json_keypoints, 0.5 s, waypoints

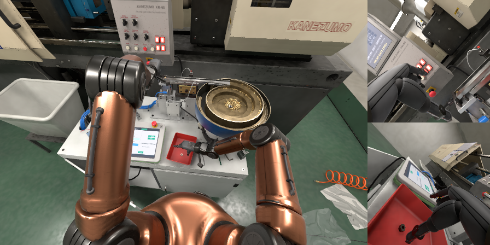R 462 69 78, 13 42 -90, 26 86 44, 60, tips 13 -10 103, 13 89 104, 5 36 62, -8 34 56. L 717 207 438, 57 1 -82, -82 0 -57, 61, tips 12 11 103, 13 -89 104, 5 -36 62, -8 -34 55. Camera 55 8 888, 60 7 -79, 11 -99 0
{"right": {"points": [446.3, 18.6, 185.4, 451.9, 34.7, 60.1, 472.7, 103.5, 95.5], "thumb": [12.9, -10.1, 103.4], "index": [13.0, 88.8, 103.9], "middle": [5.1, 36.4, 61.9], "ring": [-8.5, 33.9, 55.5]}, "left": {"points": [648.6, 206.4, 535.9, 684.1, 207.2, 414.3, 750.7, 207.0, 460.8], "thumb": [12.2, 11.1, 102.8], "index": [13.0, -89.2, 103.8], "middle": [5.0, -36.3, 62.5], "ring": [-8.4, -33.7, 55.3]}}

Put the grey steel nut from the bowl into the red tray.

{"right": {"points": [404.0, -17.3, 257.4, 414.5, 16.2, 135.8, 433.8, 79.2, 181.2], "thumb": [12.8, -10.2, 103.6], "middle": [5.1, 36.4, 62.0], "ring": [-8.5, 34.0, 55.6]}, "left": {"points": [648.5, 206.6, 536.0, 684.0, 207.3, 414.4, 750.4, 207.2, 460.8], "thumb": [12.3, 11.0, 102.8], "index": [13.0, -89.4, 103.9], "middle": [5.0, -36.4, 61.9], "ring": [-8.4, -33.7, 55.4]}}
